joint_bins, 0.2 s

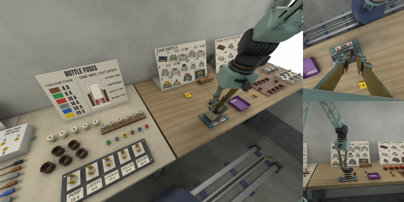R joints -4 16 127 0 37 167, 569 36 126, 0 0 -100, -30 95 0, 23. Torso joints 22. Base. Camera 55 238 602, 65 24 -72, 35 -94 0

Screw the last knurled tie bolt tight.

128 128 128 128 128 123 49 128 128 128 128
